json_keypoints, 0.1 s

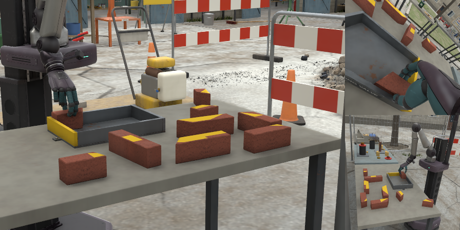R 326 -160 870, 0 0 -100, 94 -33 1, 42, tips 16 19 125, 24 75 126, 7 76 126, -10 43 56, -22 42 51. Base. Camera 1744 -1405 1340, -60 76 -25, 79 62 0
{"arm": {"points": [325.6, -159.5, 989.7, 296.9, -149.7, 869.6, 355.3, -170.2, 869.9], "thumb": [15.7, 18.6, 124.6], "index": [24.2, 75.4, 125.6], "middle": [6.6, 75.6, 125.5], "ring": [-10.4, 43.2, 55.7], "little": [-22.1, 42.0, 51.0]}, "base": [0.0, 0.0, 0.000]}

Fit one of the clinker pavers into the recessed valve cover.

{"arm": {"points": [325.6, -159.5, 986.3, 303.2, -151.9, 866.1, 349.0, -168.0, 866.4], "thumb": [16.2, 22.6, 123.6], "index": [23.6, 73.4, 125.1], "middle": [6.5, 73.6, 125.0], "ring": [-10.6, 43.5, 55.4], "little": [-21.7, 42.0, 51.0]}}
